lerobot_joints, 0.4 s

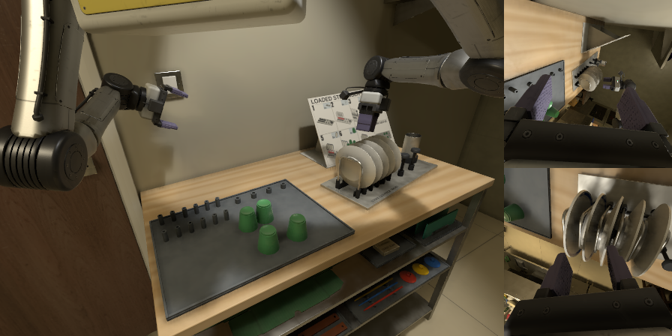R joints 24 47 -40 96 66 -95 145, 418 -329 221, -26 15 -96, 87 -40 -29, 51. L joints -33 0 25 136 69 -72 21, 277 248 309, 65 -61 -45, 24 -39 89, 94. Torso joints 623. Base. Camera -400 -182 474, 86 25 -45, 25 -97 -6
{"right_j1.pos": 23.8, "right_j2.pos": 47.4, "right_j3.pos": -39.7, "right_j4.pos": 95.6, "right_j5.pos": 65.9, "right_j6.pos": -95.2, "right_j7.pos": 145.3, "right_grip.pos": 54, "left_j1.pos": -33.1, "left_j2.pos": -0.1, "left_j3.pos": 25.3, "left_j4.pos": 136.0, "left_j5.pos": 69.0, "left_j6.pos": -72.3, "left_j7.pos": 20.8, "left_grip.pos": 100, "t1.pos": 622.8, "forward.pos": 0.0, "left.pos": 0.0, "turn_left.pos": 0.0}

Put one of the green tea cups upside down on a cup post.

{"right_j1.pos": 19.1, "right_j2.pos": 46.1, "right_j3.pos": -47.4, "right_j4.pos": 111.8, "right_j5.pos": 56.9, "right_j6.pos": -93.5, "right_j7.pos": 145.0, "right_grip.pos": 77, "left_j1.pos": -33.1, "left_j2.pos": -0.1, "left_j3.pos": 25.3, "left_j4.pos": 136.2, "left_j5.pos": 69.0, "left_j6.pos": -72.4, "left_j7.pos": 20.9, "left_grip.pos": 100, "t1.pos": 622.3, "forward.pos": -0.2, "left.pos": 0.1, "turn_left.pos": 0.0}
